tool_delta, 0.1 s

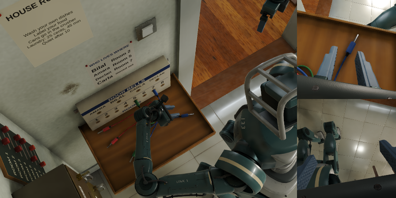R 380 1100 795, 0 100 0, 57 0 82, 110. L 18 1448 557, 61 71 34, 49 -1 -87, 32. Base. Camera 1536, -6 92 39, 100 7 0

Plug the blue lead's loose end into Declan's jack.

R500500500 L494502506483500517500
